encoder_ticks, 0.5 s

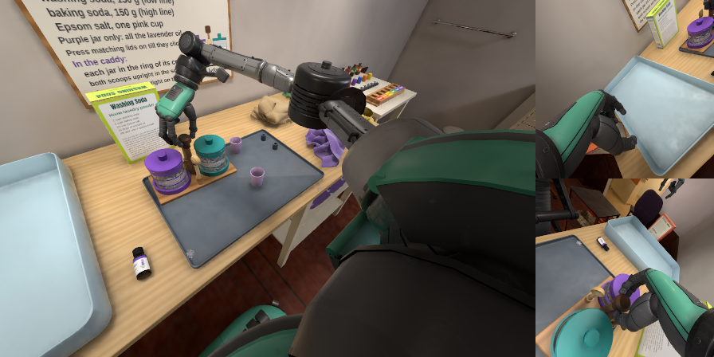R joints 94 34 -85 51 123 -89 -87, 588 -196 160, 0 0 -100, -23 97 0, 34, tips 17 22 124, 24 69 125, 6 72 126, -10 43 56, -22 42 51. L joints -6 75 46 120 89 -88 7, 407 386 298, -1 -1 -100, -97 26 1, 29, tips 15 -17 124, 15 -78 125, 6 -44 74, -10 -40 66, -22 -39 59. Torso joints 244. Base. Head -42 42. Camera 116 -56 495, 46 -50 -73, -66 -74 8
3122,2438,1077,2630,3451,1039,1061,34,17,22,124,24,69,125,6,72,126,-10,43,56,-22,42,51,1979,2906,2571,3413,3060,1041,2130,29,15,-17,124,15,-78,125,6,-44,74,-10,-40,66,-22,-39,59,244,0,0,2048,1570,2527

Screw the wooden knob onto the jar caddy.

3124,2393,1081,2561,3446,979,984,45,15,17,124,24,77,125,6,76,126,-10,41,62,-21,40,57,1979,2906,2570,3411,3060,1042,2129,29,15,-17,124,15,-78,125,6,-44,74,-10,-40,66,-22,-39,59,244,0,0,2048,1571,2527
